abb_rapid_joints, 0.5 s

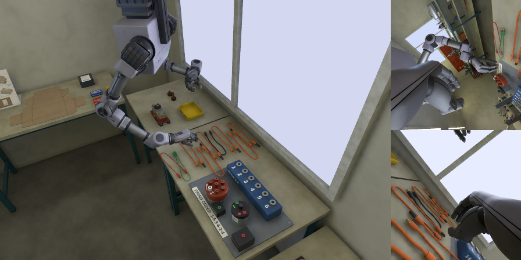R joints -42 4 95 -64 36 35, 251 -154 957, 56 20 -80, 53 65 54, 19, tips 15 30 124, 22 64 125, 5 64 125, -11 40 67, -27 38 60. L joints -37 22 118 -74 74 -6, 228 93 1167, 67 -74 -10, 74 67 0, 26, tips 15 -27 124, 22 -67 125, 5 -68 125, -11 -40 66, -27 -38 60. Torso joints 758. Base. Camera 578 -1234 1983, -21 74 -64, 97 23 -6
T_ROB_R: MoveAbsJ [-42.3,4.3,95.1,-64.2,36.0,35.4], vmax, fine, tool0;
T_ROB_R: g_MoveTo 19.4;
T_ROB_R: Set_thumb [15.2,29.7,124.2];
T_ROB_R: Set_index [22.0,64.3,125.4];
T_ROB_R: Set_middle [5.0,63.9,125.3];
T_ROB_R: Set_ring [-11.3,40.1,66.5];
T_ROB_R: Set_little [-27.0,37.6,59.9];
T_ROB_L: MoveAbsJ [-37.2,22.3,117.7,-73.7,74.2,-6.5], vmax, fine, tool0;
T_ROB_L: g_MoveTo 25.7;
T_ROB_L: Set_thumb [15.2,-26.6,123.9];
T_ROB_L: Set_index [22.3,-67.1,125.3];
T_ROB_L: Set_middle [5.0,-67.6,124.9];
T_ROB_L: Set_ring [-11.3,-40.2,66.4];
T_ROB_L: Set_little [-27.0,-37.6,60.0];
Set_torso [757.7];
Set_base [0.0,0.0,0.0];

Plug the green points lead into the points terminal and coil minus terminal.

T_ROB_R: g_MoveTo 19.3;
T_ROB_R: Set_thumb [15.3,29.6,124.3];
T_ROB_R: Set_index [22.0,63.7,125.9];
T_ROB_R: Set_middle [5.0,63.6,125.5];
T_ROB_R: Set_ring [-11.3,39.9,66.9];
T_ROB_L: g_MoveTo 26.1;
T_ROB_L: Set_thumb [15.3,-26.4,124.0];
T_ROB_L: Set_index [22.2,-67.3,125.3];
T_ROB_L: Set_middle [5.0,-67.7,124.9];
T_ROB_L: Set_ring [-11.3,-40.9,66.0];
T_ROB_L: Set_little [-27.0,-37.6,60.1];
Set_base [3.0,7.1,-0.3];
